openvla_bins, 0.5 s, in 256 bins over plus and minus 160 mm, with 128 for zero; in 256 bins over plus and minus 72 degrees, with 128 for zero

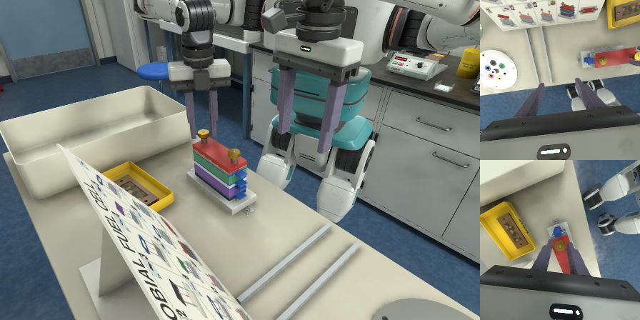R -89 -69 734, -1 83 56, 97 -13 20, 37. L 112 -44 535, -1 83 56, -66 -42 62, 78. Base. Camera 499, 1 -83 -56

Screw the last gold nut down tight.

128 128 128 127 187 168 26 128 128 128 128 128 128 156 128 128 128
